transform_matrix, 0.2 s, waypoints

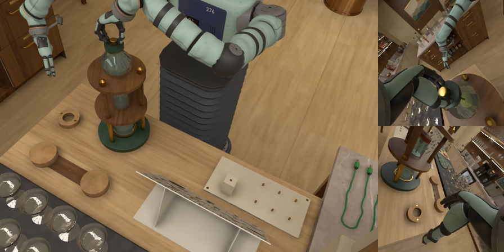R 433 -429 232, 0 0 -100, 68 74 0, 77, tips 12 -6 104, 17 84 106, 3 84 105. L 396 -138 468, -3 3 -100, -30 95 4, 32, tips 11 -17 105, 18 -61 105, 3 -61 105. Base. Camera 1005 438 1115, -56 -26 -79, -51 85 8
right matrix: -0.738 0.675 0.001 0.433 0.675 0.738 0.003 -0.429 0.002 0.003 -1.000 0.232; gripper: 0.077; thumb: 0.012 -0.006 0.104; index: 0.017 0.084 0.106; middle: 0.003 0.084 0.105
left matrix: -0.953 -0.301 -0.031 0.396 -0.302 0.953 0.034 -0.138 0.019 0.042 -0.999 0.468; gripper: 0.032; thumb: 0.011 -0.017 0.105; index: 0.018 -0.061 0.105; middle: 0.003 -0.061 0.105
base: 0.000 0.000 0.000

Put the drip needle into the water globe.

right matrix: -0.738 0.675 0.001 0.433 0.675 0.738 0.003 -0.429 0.001 0.002 -1.000 0.232; middle: 0.003 0.085 0.105
left matrix: -0.953 -0.301 -0.031 0.396 -0.302 0.953 0.034 -0.137 0.019 0.041 -0.999 0.469; thumb: 0.012 -0.016 0.105; index: 0.018 -0.063 0.105; middle: 0.004 -0.063 0.105
